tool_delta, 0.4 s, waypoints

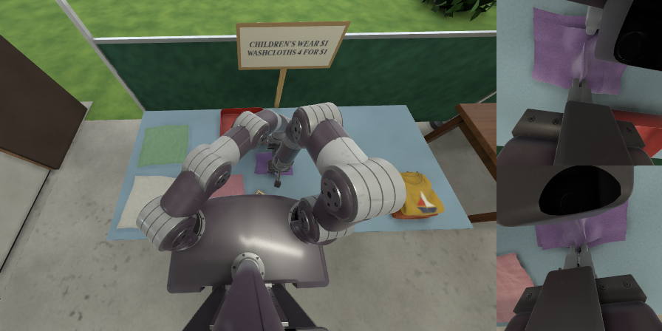R 133 793 339, -1 98 18, 100 0 3, 8. L 140 794 440, 0 100 -7, -100 -1 -3, 3. Base. Camera 846, 0 91 42, 100 0 0

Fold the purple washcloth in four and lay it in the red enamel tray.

R506502475501500495498 L500502475500500494497 B500500500
